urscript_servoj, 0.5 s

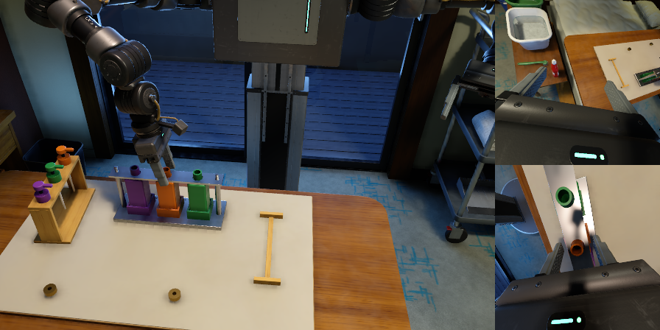R joints 103 40 -121 113 -54 5 -109, 481 -237 148, 0 21 -98, 100 0 0, 56. L joints 58 93 -45 129 -49 -1 -75, 480 429 347, 69 -34 -64, -42 -91 3, 110. Torso joints 784. Base. Camera 1289 56 820, -79 -9 -61, -12 99 1
servoj([1.7988, 0.6957, -2.1106, 1.9673, -0.9456, 0.0863, -1.9069]) # right
rq_move(126) # right
servoj([1.0069, 1.6298, -0.7840, 2.2458, -0.8611, -0.0145, -1.3093]) # left
rq_move(0) # left
set_torso([0.784])
set_base([0.000, 0.000, 0.0000])

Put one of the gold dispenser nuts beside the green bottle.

servoj([1.8416, 0.6969, -2.0689, 1.9477, -0.9727, 0.1277, -1.7968]) # right
rq_move(140) # right
servoj([1.0070, 1.6291, -0.7839, 2.2450, -0.8616, -0.0144, -1.3096]) # left
